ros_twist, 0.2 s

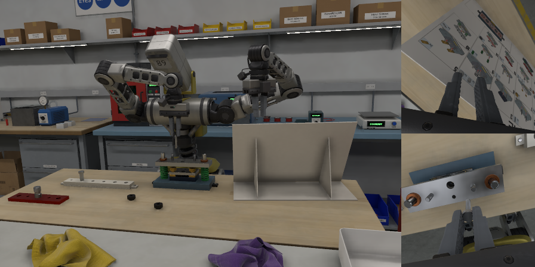R 284 58 210, 0 -1 -100, 2 -100 1, 14. L 333 395 296, 0 1 -100, -66 75 0, 19. Base. Camera 1564 522 467, -95 -27 -19, -26 96 -4

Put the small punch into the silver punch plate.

right_twist: {linear: {x: -0.020, y: 0.110, z: -0.100}, angular: {x: 0.00, y: 0.00, z: 0.00}}
right_gripper: {position: 0.000}
left_twist: {linear: {x: 0.000, y: 0.000, z: 0.000}, angular: {x: 0.00, y: 0.00, z: 0.00}}
left_gripper: {position: 0.019}
cmd_vel: {linear: {x: 0.000, y: 0.000}, angular: {z: 0.00}}
